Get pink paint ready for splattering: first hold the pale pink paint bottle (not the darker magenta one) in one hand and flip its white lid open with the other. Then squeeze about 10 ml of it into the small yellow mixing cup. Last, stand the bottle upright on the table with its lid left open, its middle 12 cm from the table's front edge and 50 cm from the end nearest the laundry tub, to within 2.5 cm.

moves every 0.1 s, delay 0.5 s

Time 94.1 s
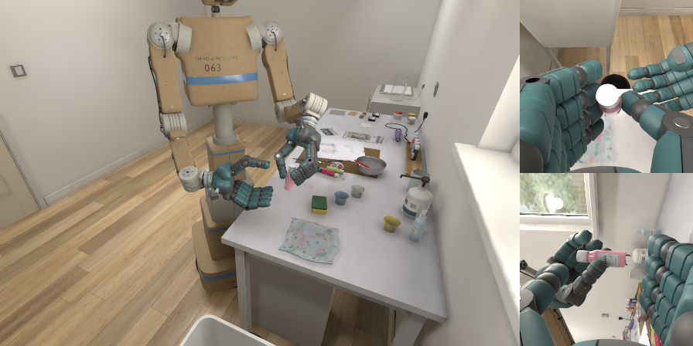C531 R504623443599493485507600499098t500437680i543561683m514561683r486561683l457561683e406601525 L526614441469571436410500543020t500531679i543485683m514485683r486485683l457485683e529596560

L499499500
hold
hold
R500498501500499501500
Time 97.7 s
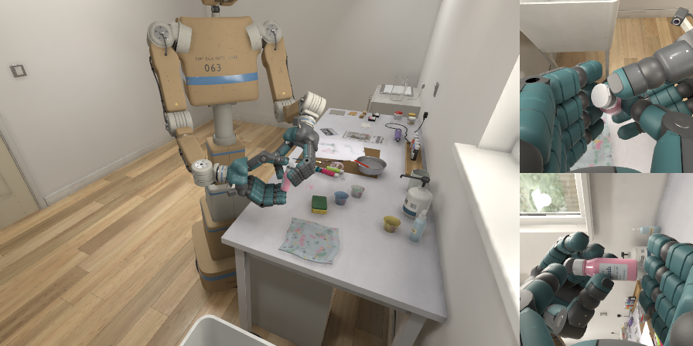C531 R516617440599501489499600503100t500435680i543561683m514561683r486561683l457561683e413597520 L525613439469570436410500544020t500530679i543485683m514485683r486485683l457485683e528595558

R496511502
R499510501
R502506501
R504503501
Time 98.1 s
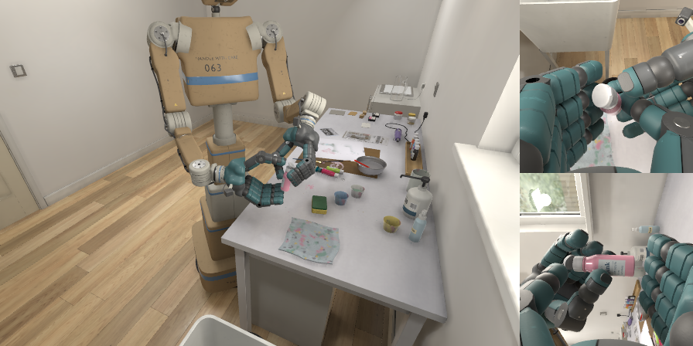C531 R513618440599501489499600503099t500435680i543561683m514561683r486561683l457561683e412598521 L525613439469570436410500544020t500531679i543485683m514485683r486485683l457485683e528595558

R505499500
R504497500t500501500
R503494500
R502493501
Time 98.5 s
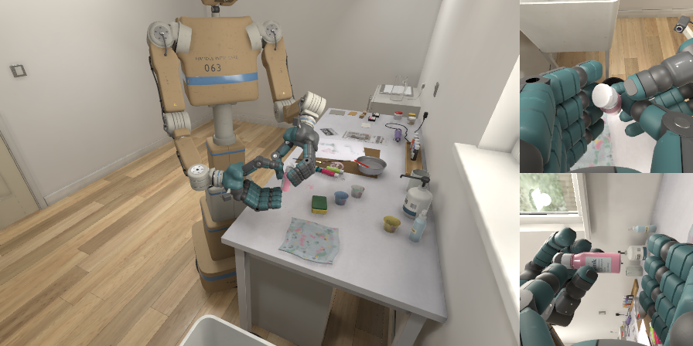C531 R512623441599501489499600503099t500435680i543561683m514561683r486561683l457561683e411598520 L525613439469570436410500544020t500531679i543485683m514485683r486485683l457485683e528595558

R503491501
R504491501
R505491500
R506490500
